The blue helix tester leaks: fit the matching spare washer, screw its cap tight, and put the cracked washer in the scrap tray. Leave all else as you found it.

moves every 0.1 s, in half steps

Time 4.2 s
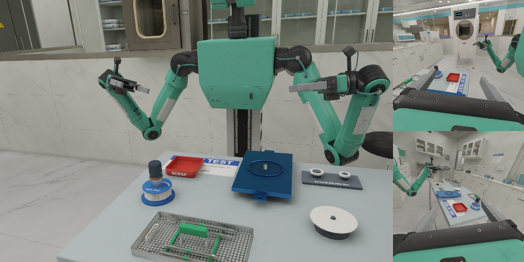C520 R440545524567508426433464435110e434616609 L570540461401508510511522597110e636614506

R501498503 L501498503
B500497500
B500488500
B500476500
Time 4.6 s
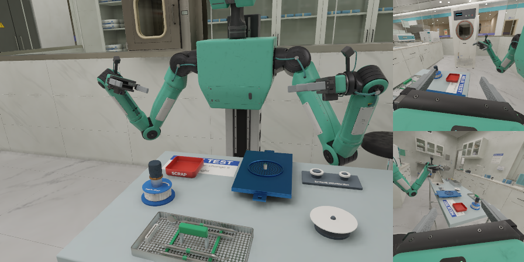C520 R438545525567508426433464435110e433616610 L569540462401507510511521597110e635614507

B500463500
B500453500
B500444500
B500439499
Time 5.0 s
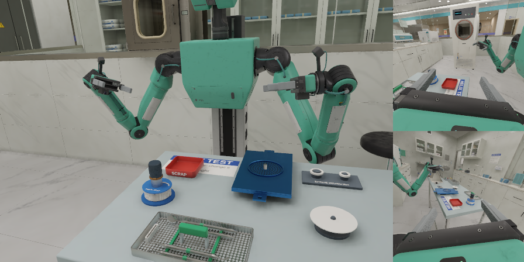C520 R418545532567508426433464435110e415616616 L548540469401508510511522597110e617614513

B500434499
B500432500
B500432500
B500436500
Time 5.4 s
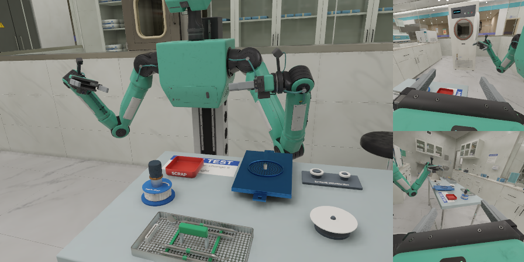C520 R391545541567507426433464435110e389616625 L521540478401508510511522597110e591614522

B500441499
B500448500
B500457500
B500469500
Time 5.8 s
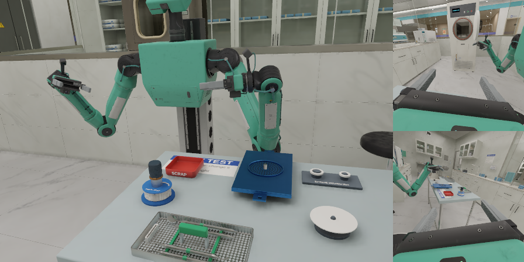C520 R371545548567507426433464435110e368616632 L501540485401508510511522597110e570614529

B500480499
hold
hold
hold
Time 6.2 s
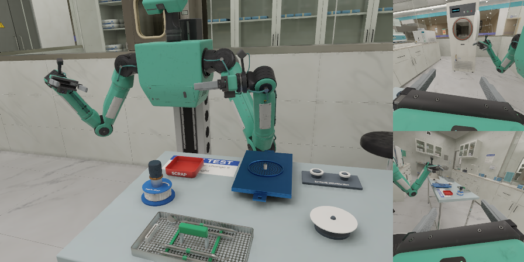C520 R369545549567508426433464435110e363616634 L499540485401508510511521597110e565614530

hold
hold
R510500491 L495500496493504497500
R526502474503502499500 L492504484482508491496
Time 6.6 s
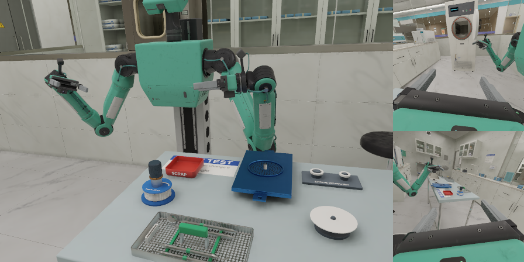C520 R370545548567508426433464435110e363616634 L498540485401510511514525596110e565614529

R545506449504504500500 L482508469467512485500
R557510430507506499500 L476510458454518479495
R567510419507506499500 L472512452449524477500
R571512417507506499500 L470512451447526476497e517432427
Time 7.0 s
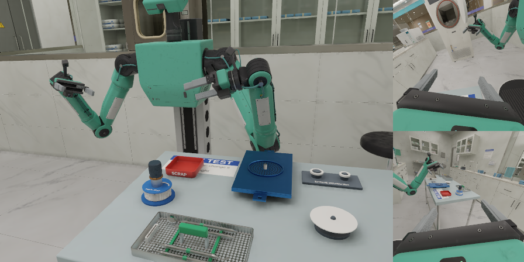C520 R382548532564511424430468436110e362616629 L493543476406529519532550580099e565605517

R573510417507508499500 L470512451447528476500e534420432
R570510418508508497500e499502435 L473510450449530477497e533414436
R571510417507506499500e507502425 L473510450451532478500e523410438
R571512415507506499500e512504417 L471512449451534478496e513410441
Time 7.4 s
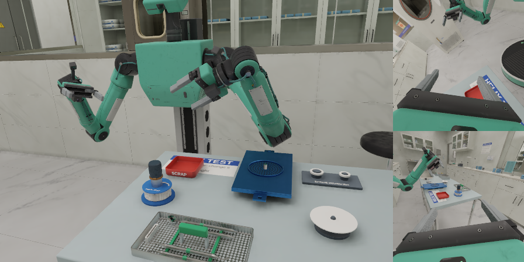C520 R396550514561514422427473438110e361617615 L487546465418552524557566548092e570588503

R571512417507508499500e520504413 L471512449453536479500e506408444
R573512417510508497500e530506411 L471510449454538479497e494410446
R571510417508506497500e538504407 L473510450454540479500e491404449
R571512417507506499500e545502410 L472510447455542477497e483404452
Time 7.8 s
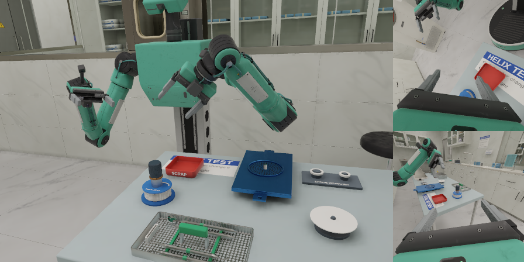C520 R411553496558517420423478440110e367618597 L481549453436572525576565507086e570569492

R571512417507506499500e553500413 L472510447459542479500e472410456
R571510417507508499500e558498416 L472508447461544480497e464412462
R571512417509508499500e561496419 L472510447462546478500e456416465
R571512417509506499500e563492424 L472508447462548476496e448420468
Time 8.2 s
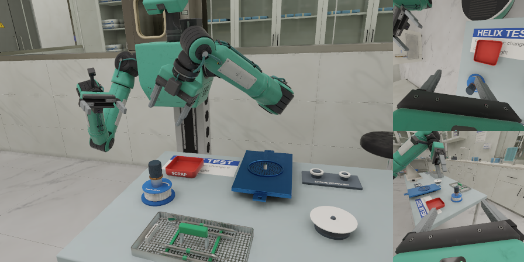C520 R425556478554521418420482443110e378617580 L476551441457588521580548465079e563550483

R571510417508506497500 L472510447464548477500e444424473
R571512415508508497500 L472514447467550476495e436430476
R571512415507508499500e543496459 L474524448469550475500e436436482
R569512416507506499500e562476439 L474534448471552475493e434454486
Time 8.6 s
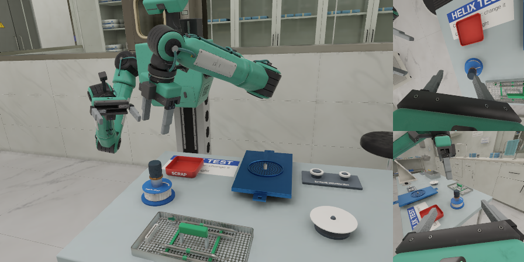C520 R438559462551524417417486445110e391614566 L472555431477596513570526433074e551535479

R568510418509506499500 L477552452476552475500e433478490
R573512417510508497500 L477566456478550476497
R569516416508508497500 L483558467482538480500
R566526419510508497497e547466452 L488540482488524487500
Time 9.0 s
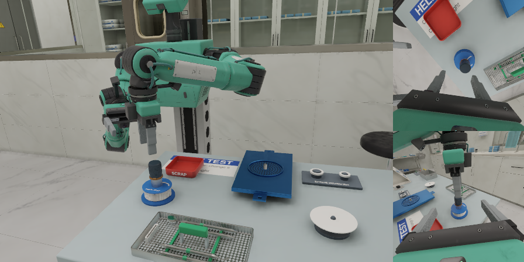C520 R454563442547529417414492449110e405609555 L468567420499600502544502410064e540533477

R559544425510510497500e523466460 L494520493
R549564433510510497495e509474471 L496506500498504499500
R531584450512510496500e511492489
R518592466512510496500e497498497
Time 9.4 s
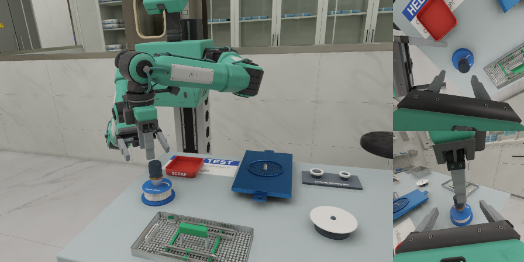C520 R463574430543534416411496454102e409604549 L468569419500600500541500409064e538533477

R508576481510508497500e490502503
R500550489505506498500
R500524496
hold
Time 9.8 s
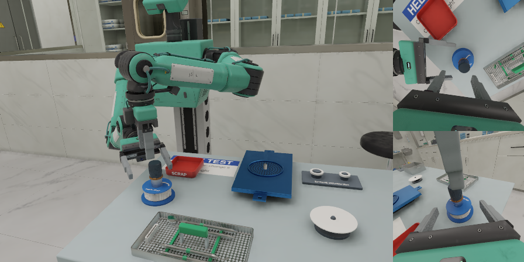C520 R464586427539537416409500458102e409605550 L468569420500600500541500409064e538533477

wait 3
R498496504
R498494506 L498494504
hold
hold
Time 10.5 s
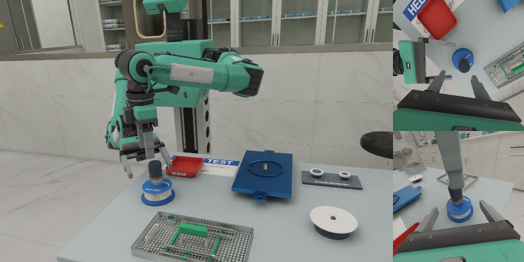C520 R464586427539537416409500458102e409605550 L468568420500600500541500409064e538533477

L498498504
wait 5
R507506492 L507504499498500499500
R515518480500500500496 L515512495499500497494
R519528469 L523522492499500497500
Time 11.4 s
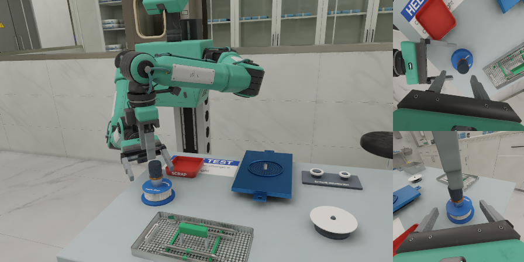C520 R466588425539537416409500458102e410605549 L469570419501600500541500409058e539534477

R518532466500500500494e506478479 L521530491497500497494
R516528472e504480480 L515534495
R509522478e504484484 L506534500498500499496
R505512489 L500528504
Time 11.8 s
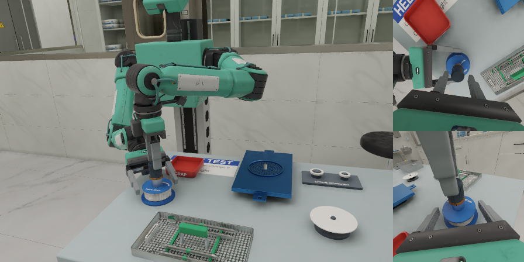C520 R469595418539537416409500457096e412601546 L473577417502600499541498409048e541537477

R501502498 L498520504
L498510504
hold
hold
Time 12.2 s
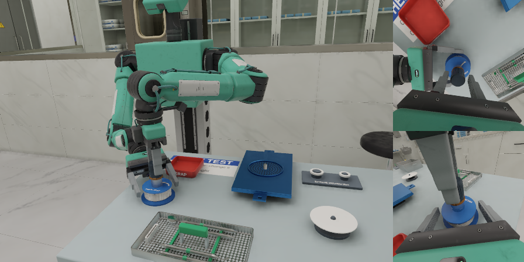C520 R469595418539537416409500457096e412601545 L473580418502600498541498409048e542539478

R499496502500500500460 L499498502500500500460
R499496502500500500460 L499498502500500500460
R499496502500500500460 L497498503500500500460
R499498502500500500490
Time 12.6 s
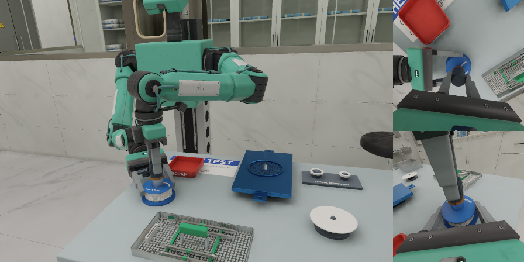C520 R469595418539537416410500457077e412601545 L473580417502600498541498409032e542539478

R499498502500500500490
R499498502500500500490 L498498504
hold
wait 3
L498498504502484501500
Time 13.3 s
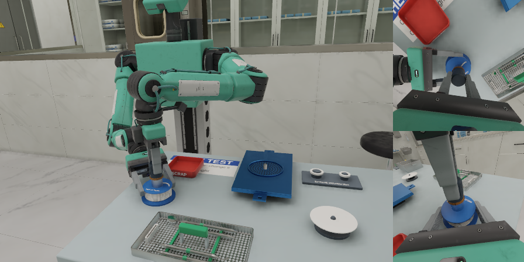C520 R469595418540537416410500457077e412601545 L473580417502600498541498409032e542539478

L498498504500464500500
L498498504500434500500
L498498504500410500500e490502498
L499498502500398500500
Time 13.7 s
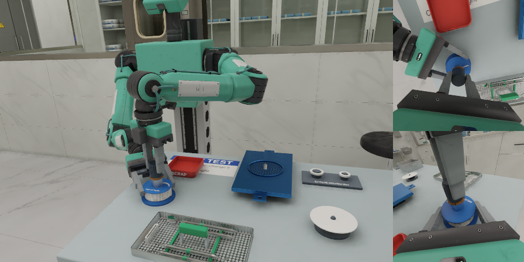C520 R469595418540537416410500457077e412601545 L473580418502600498575497434032e541539478

L499498502500398500500
L499498502500396500500
L499498502498396499500e492504499
L498498504498396499500
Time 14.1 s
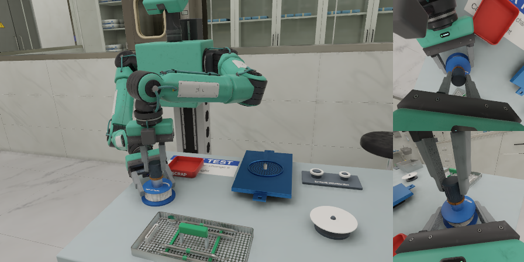C520 R469595418540537416410500457077e412601545 L472580417502600499599498512032e541541478

L498498504498396499500
L499498502498396499500
L499498502498396499500e493508501
L499498502498396499500
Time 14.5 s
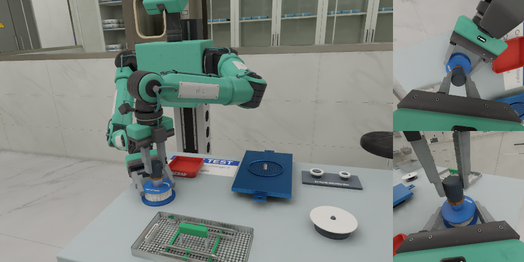C520 R469595418540537416410500457077e412601545 L472580417502600499565500576032e540543478

L499498502498396499500
L498498504498396499500e494506500
L499498502498394499500
L499498502498396499500
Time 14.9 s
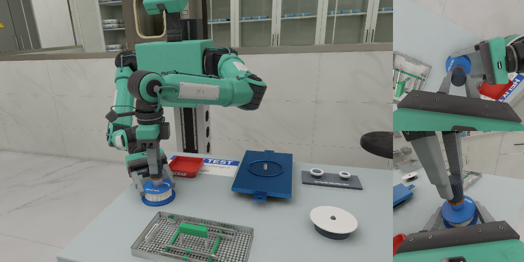C520 R469595418540537416410500457077e412601545 L472580418501600499495501600032e540544478

L499498502499404497500
L499498502499438497500
hold
L499498502498496499500
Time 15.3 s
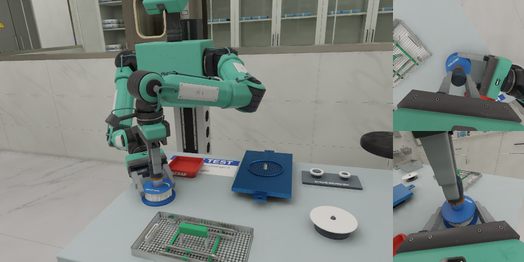C520 R469595417540537416410500457077e412601545 L472580418501600499460501592032e539546478

hold
hold
L499498502498516499510
L499498502498536499500
L498498504500568500500e497486497
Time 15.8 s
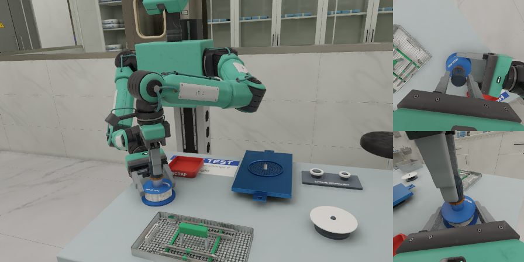C520 R469595417539537416409500458077e412601545 L472580417501600499471502596042e540546478

L498496504500596500500
L499496502500610500500
L499498502500612500500
L499498502500614500500e496488498
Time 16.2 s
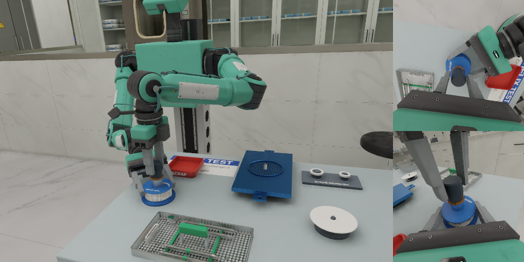C520 R469595417539537416409500457077e412601545 L472580417502600499543500591042e540543478

L498496504500614500500
L498496504500614500500
L498498504500614500500
L501498503500612500500e497488497
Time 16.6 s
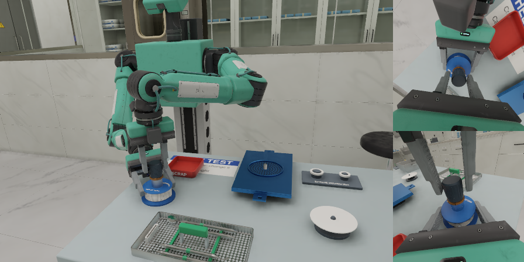C520 R469595417539537416409500457077e412601545 L472580418502600499592499540042e541542478

L501498503500614500500
L499496502500614500500
L497496503500614500500
L498496504500614500500e494490498
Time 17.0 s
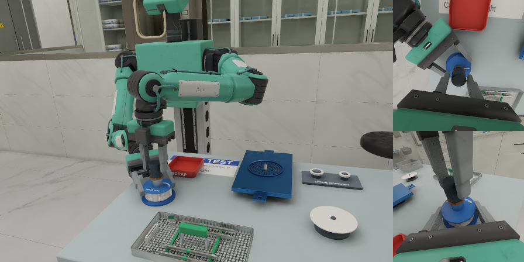C520 R469595417539537416409500457077e412601545 L472580417502600498592498460042e542540478

L499498502501612498500
L499498502501612498500
L498500504502614501500
L498498504502614501500e494490498
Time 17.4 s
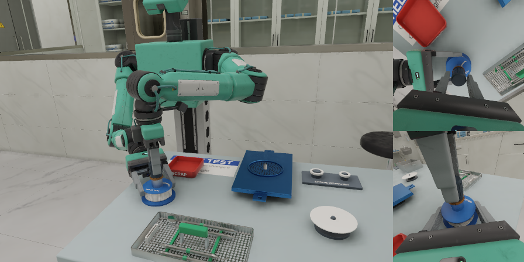C520 R469595418539537416409500457077e412601545 L472580417502600499534498406042e542538477

L499498502500614500500
L499496502500614500500
L498496504500614500500
L498498504500614500500
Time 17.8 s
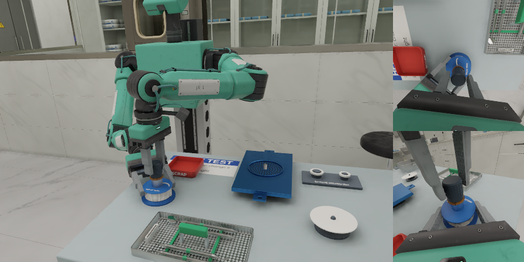C520 R469595418539537416410500457077e412602545 L472580417502600499445500416042e542537477

L498498504500614500500e497494501
L499498502502614501500
L499498502502614501500
L498500504500612500500
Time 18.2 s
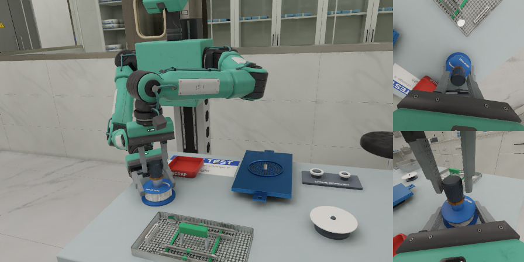C520 R469595418539537416409500457077e412600546 L472580418502600499401502483042e542536477

L499496502500614500500e499492502
L499496502500612500500
L499496502500606500500
L498498504500568500500
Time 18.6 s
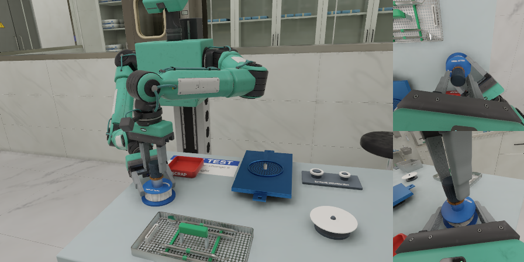C520 R469595418539537416410500457077e412600546 L472580417502600499419503559042e542535477

L498498504500528500500
hold
hold
L499498502500484500486
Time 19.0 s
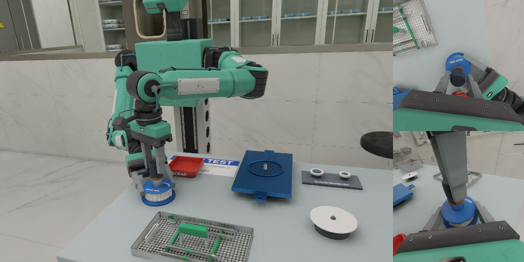C520 R469595418539537416410500457077e412600546 L472580418502600499427503568042e542535477

L499498502500464500500
L499496502500430500500e494500500
L498496504500404500500
L498496504498390499500
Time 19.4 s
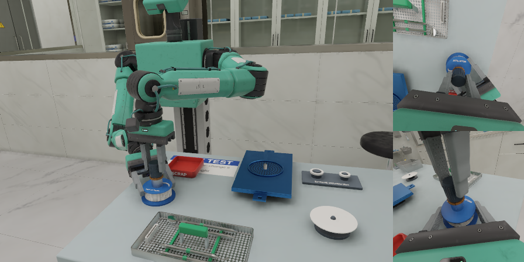C520 R469595418539537416410500457077e412601545 L473580417502600499408502538032e542535477

L498496504498386499495
L498498504498386499500e492504499
L498498504498386499500
L498498504498386499500
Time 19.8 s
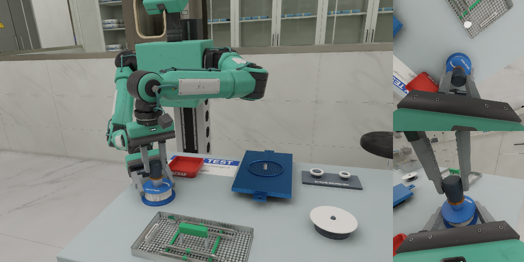C520 R469595418540537416410500457077e412601545 L473580417502600499413501450032e542536477

L498498504498386499500e492506499
L498498504498386499500
L497498503500386500500
L497498503500386500500e491506501
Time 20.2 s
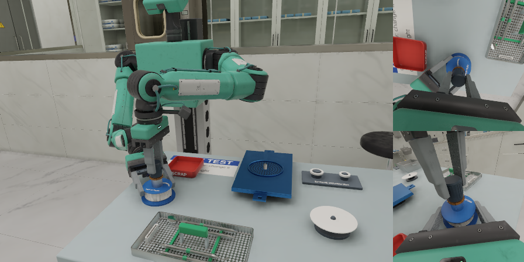C520 R469595418540537416410500457077e412601545 L473580417502600499477499403032e542538477

L497498503498386499500
L498498504498388499500
L498498504498386499500e494506500
L499498502498386499500
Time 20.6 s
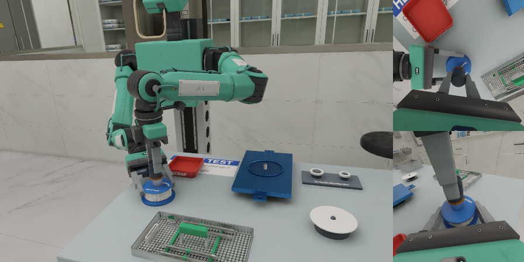C520 R469595418540537416409500457077e412601546 L473580418502600499555498417032e542539478

L499498502498386499500
L499498502498386499500e490506498
L499498502498386499500
L499498502498386499500
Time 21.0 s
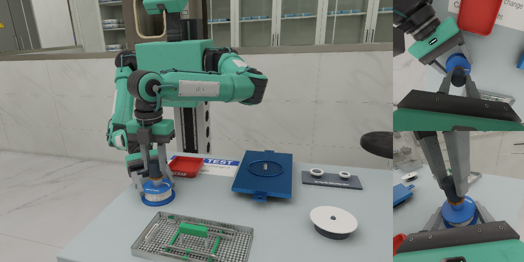C520 R469595418539537416409500458077e412601545 L472580418502600499597498474032e541540478

L499498502498386499500e490506498
L499498502498386499500
L499498502498388499500
L499498502499386497500
